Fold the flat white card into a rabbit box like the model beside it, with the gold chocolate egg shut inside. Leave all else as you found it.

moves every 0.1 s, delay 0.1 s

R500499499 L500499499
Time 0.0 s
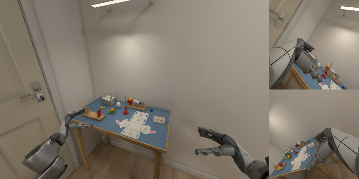C521 R573584326423529557559497581104t509490633i525612635m507613635r489613631e630621214 L434585366568517572564536432104t509510633i525388635m507387635r489387631e385625241 E531521

R500498499 L500497499
R500494499e500495500 L500494499e500495501
R500489499e500489499 L500489499e501490500
R500483499e499484499 L500483498e501484500
R500479498e500480500 L500479498e500480501
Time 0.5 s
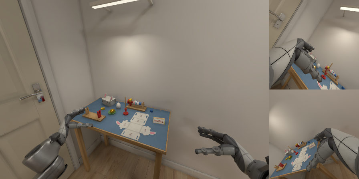C521 R573583326423529557559497581104t509490633i525612635m507613635r489613631e630621214 L434584366567517572564536432104t509510633i525388635m507387635r489387631e385625241 E531521

R500475499e501477502 L500475499e498477503
R500473499e502476503 L500472499e497476504
R500475499e501478502 L500475499e498478502
R500478499e500480500 L500479499e500480501
R500479499e500480500 L500479499e500480501
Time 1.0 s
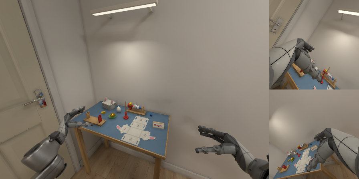C521 R573582326423529557559497581104t509490633i525612635m507613635r489613631e630621215 L434583366567517572564536432104t509510633i525388635m507387635r489387631e384624242 E531521

R500480499e500480499 L500480499e501481500
R500479499e500480499 L500479499e501480500
R500478498e500479500 L500478499e500479501
R500479498e500480499 L500479499e500480501
R500479499e500480500 L500479498e500480501
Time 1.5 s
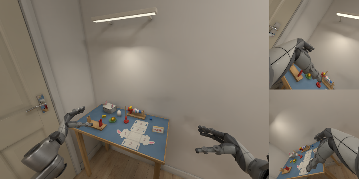C521 R573582326423529557559497581104t509490633i525612635m507613635r489613631e630621215 L434583366567517572564536432104t509510633i525388635m507387635r489387631e384624242 E531521

R500479499e500480501 L500478498e500480501
R500480499e500480500 L500479499e501481501
R500480499e500480499 L500480499e501481501
R500480499e499480499 L500480499e501480500
R500478498e500479500 L500478499e500479501
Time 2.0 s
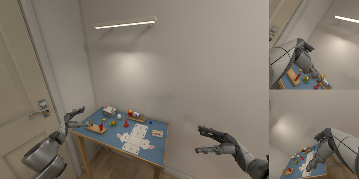C521 R573582326423529557559497581104t509490633i525612635m507613635r489613631e630621215 L434583366567517572564536432104t509510633i525388635m507387635r489387631e384624242 E531521

R500478498e500479500 L500478498e500479501
R500479499e500480500 L500479498e500480501
R500480499e500480500 L500479499e501481501
R500481499e499481499 L500481499e502481500
R500485499e498483496 L500485499e504483498
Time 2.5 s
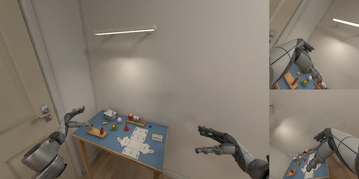C521 R573583326424529557559497581104t509490633i525612635m507613635r489613631e630621215 L434583366567517572564536432104t509510633i525388635m507387635r489387631e385624242 E531521

R500489498e498488497 L500490498e503489498
R500495498e499495499 L500495498
hold
hold
L500498499
hold
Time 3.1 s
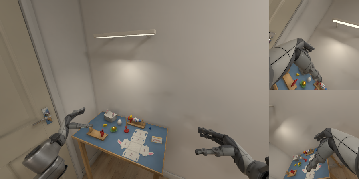C521 R573584326423529557559497581104t509490633i525612635m507613635r489613631e630622214 L434585366567517572564536432104t509510633i525388635m507387635r489387631e386625241 E531521

hold
L502500500
L506506504499501502500
L512514509497502504500e504507513
L521522515496504506500e509513520
L531530519495506508500e512516527
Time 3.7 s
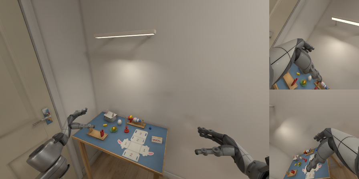C521 R573584326424529557559497581104t509490633i525612635m507613635r489613631e630622214 L438590369568522570561537429104t509510633i525388635m507387635r489387631e388628246 E531521

L542536522493508511500e514516534
L554541522493511514500e517516540
L567544520493515518500e521516545
L577546516494519521500e524514550
L587546509496524524500e527511554
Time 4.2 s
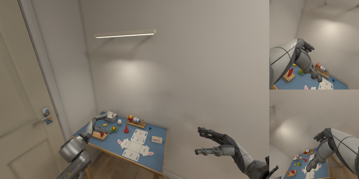C521 R573584326424529557559497581104t509490633i525612635m507613635r489613631e630622214 L468613380572547551534540415104t509510633i525388635m507387635r489387631e400638268 E531521

L593544501499528527500e529508556
L596541492503531529500e532503558
L593537483506534529500e534499558
L587533476509537529500e535494557
L578530472512539529500e535489555
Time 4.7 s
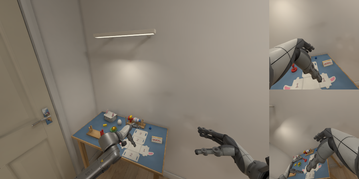C521 R573584325424529557559497581104t509490633i525612635m507613635r489613631e629621214 L517637376557581517463544418104t509510633i525388635m507387635r489387631e418640297 E531521

L567527470514539527500e535486551
L556524469515538525500e533484547
L544521472515536522500e531482542
L534518476514533519500e528481536
L524514480512529516500e524482530
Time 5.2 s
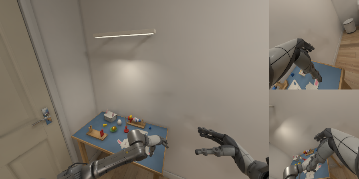C521 R572584325424529557559497581104t509490633i525612635m507613635r489613631e629621214 L547653361523596514406525477104t509510633i525388635m507387635r489387631e435632320 E531521

L516511485510524513500e520484524
L511508489508519510500e516487518
L506505493506513507500
L503502496503507503500
hold
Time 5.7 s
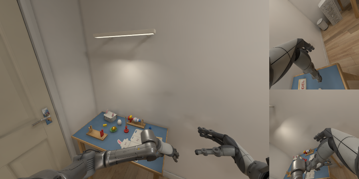C521 R572584325423529557559497581104t509490633i525612635m507613635r489613631e629622214 L554658355510596525401506515104t509510633i525388635m507387635r489387631e442626328 E531521

hold
hold
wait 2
L499498498
hold
L499499499
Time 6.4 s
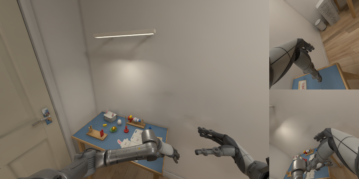C521 R572584325423529557559497581104t509490633i525612635m507613635r489613631e629622214 L554658355510596524401506516104t509510633i525388635m507387635r489387631e442626328 E531521

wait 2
Le503502499
Le509513489
Le515523479
Le520525474
L500499499e523524472
